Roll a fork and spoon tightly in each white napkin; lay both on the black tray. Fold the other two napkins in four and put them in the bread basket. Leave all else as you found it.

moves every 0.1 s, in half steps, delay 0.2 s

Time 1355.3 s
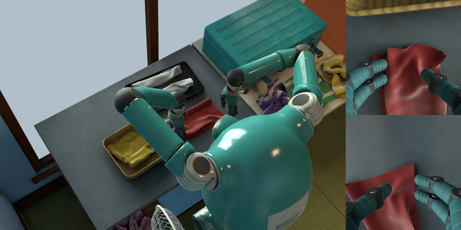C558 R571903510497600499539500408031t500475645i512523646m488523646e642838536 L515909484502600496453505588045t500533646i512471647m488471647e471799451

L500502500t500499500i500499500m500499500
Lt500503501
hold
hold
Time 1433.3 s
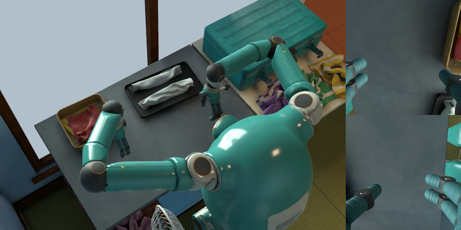C558 R548877493498600493552495415060t500461645i512538647m488538647e611828537 L457872450499600500448500585100t500559646i512442647m488442647e452791379

hold
hold
hold
hold
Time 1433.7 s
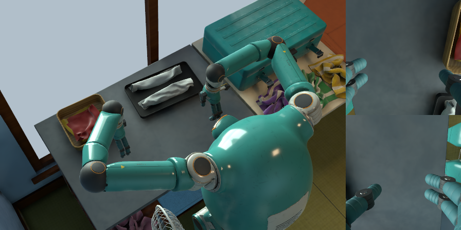C558 R548877493498600493552495415060t500461645i512538647m488538647e610828537 L457872450499600500448500585100t500559646i512442647m488442647e452791379

hold
hold
hold
hold
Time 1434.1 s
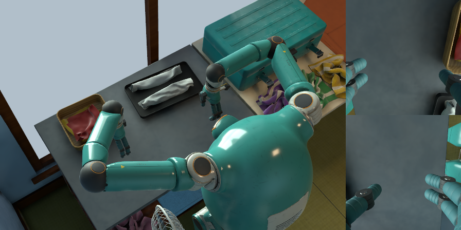C558 R548877493498600493552495415060t500461645i512538647m488538647e610828537 L457872450499600500448500585100t500559646i512442647m488442647e452791379

done
